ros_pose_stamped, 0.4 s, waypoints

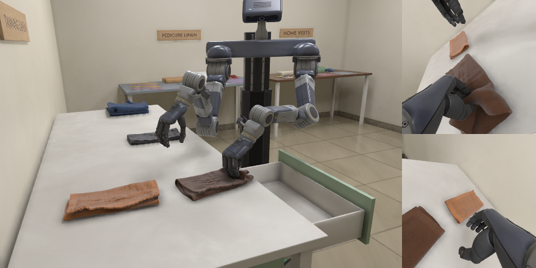R 553 -387 952, 0 0 -100, 67 -74 0, 50, tips 15 14 124, 21 79 126, 4 79 125, -12 79 122, -28 82 110. L 560 -174 828, 0 0 -100, -47 88 0, 7, tips 16 -35 125, 22 -58 126, 1 -55 126, -13 -51 122, -27 -51 110. Base. Camera 1637 -246 1301, -96 -4 -28, -3 100 -3
right_pose: {position: {x: 0.5527, y: -0.3867, z: 0.9519}, orientation: {x: -0.933, y: -0.361, z: 0.000, w: 0.000}}
right_gripper: {position: 0.0498}
right_thumb: {thumb_x: 0.0150, thumb_y: 0.0145, thumb_z: 0.1242}
right_index: {index_x: 0.0210, index_y: 0.0793, index_z: 0.1257}
right_middle: {middle_x: 0.0039, middle_y: 0.0793, middle_z: 0.1254}
right_ring: {ring_x: -0.0123, ring_y: 0.0792, ring_z: 0.1219}
right_little: {little_x: -0.0276, little_y: 0.0819, little_z: 0.1095}
left_pose: {position: {x: 0.5604, y: -0.1739, z: 0.8281}, orientation: {x: -0.244, y: 0.970, z: 0.000, w: 0.001}}
left_gripper: {position: 0.0067}
left_thumb: {thumb_x: 0.0156, thumb_y: -0.0348, thumb_z: 0.1248}
left_index: {index_x: 0.0217, index_y: -0.0576, index_z: 0.1258}
left_middle: {middle_x: 0.0014, middle_y: -0.0554, middle_z: 0.1261}
left_ring: {ring_x: -0.0133, ring_y: -0.0507, ring_z: 0.1224}
left_little: {little_x: -0.0271, little_y: -0.0513, little_z: 0.1096}
base: {forward: 0.0000, left: 0.0000, turn_left: 0.000}

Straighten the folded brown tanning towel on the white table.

right_pose: {position: {x: 0.5528, y: -0.3866, z: 0.9519}, orientation: {x: -0.933, y: -0.361, z: 0.000, w: 0.000}}
right_gripper: {position: 0.0500}
right_thumb: {thumb_x: 0.0151, thumb_y: 0.0143, thumb_z: 0.1242}
right_index: {index_x: 0.0210, index_y: 0.0795, index_z: 0.1257}
right_middle: {middle_x: 0.0039, middle_y: 0.0794, middle_z: 0.1253}
right_ring: {ring_x: -0.0123, ring_y: 0.0794, ring_z: 0.1220}
right_little: {little_x: -0.0276, little_y: 0.0821, little_z: 0.1095}
left_pose: {position: {x: 0.5577, y: -0.1690, z: 0.8277}, orientation: {x: -0.245, y: 0.970, z: 0.001, w: 0.000}}
left_gripper: {position: 0.0624}
left_thumb: {thumb_x: 0.0145, thumb_y: -0.0049, thumb_z: 0.1241}
left_index: {index_x: 0.0214, index_y: -0.0873, index_z: 0.1249}
left_middle: {middle_x: 0.0045, middle_y: -0.0856, middle_z: 0.1247}
left_ring: {ring_x: -0.0134, ring_y: -0.0808, ring_z: 0.1225}
left_little: {little_x: -0.0291, little_y: -0.0811, little_z: 0.1101}
base: {forward: 0.0001, left: -0.0001, turn_left: 0.000}
